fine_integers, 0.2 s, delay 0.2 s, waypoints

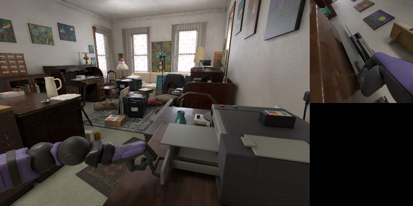R 548 -455 38, 14 -62 -77, 64 -53 55, 0, tips 22 45 80, 18 47 118, 6 36 87, -9 32 78, -20 32 71. Base. Camera 174 -595 370, 91 31 -28, 32 -95 -1
54803,-45527,3751,22800,9048,-1359,0,2194,4513,8019,1818,4712,11812,645,3630,8746,-909,3150,7830,-1974,3203,7096,0,0,0

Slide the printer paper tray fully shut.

55044,-52050,3786,22802,9046,-1341,0,2144,4507,8064,1759,4768,11829,642,3624,8653,-912,3143,7806,-1960,3203,7093,-1,0,0
